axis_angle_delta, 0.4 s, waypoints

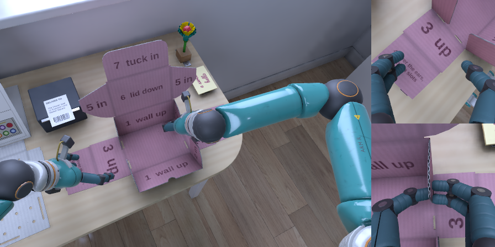R 566 -98 34, 53 -1 -85, -2 -100 0, 0, tips 0 -10 128, 12 5 130, -12 5 130. L 511 174 53, 21 -47 -86, -72 -67 19, 94, tips 0 56 145, 12 -54 147, -12 -55 147. Base. Camera 238 109 746, 39 -27 -88, -40 -91 11

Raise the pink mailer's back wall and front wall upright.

right position: 0.2 0.0 -0.6; rotation: -0.51 0.86 0.06 0.4; thumb: 0.0 0.5 -0.2; index: 0.0 -0.5 -0.2; middle: 0.0 -0.4 -0.2
left position: 0.9 -0.6 -0.5; rotation: -0.48 -0.58 -0.66 32.1; gripper: 9.4; thumb: 0.0 0.0 0.0; index: 0.0 0.0 0.0; middle: 0.0 0.0 0.0
base: 0.0 0.0 0.0
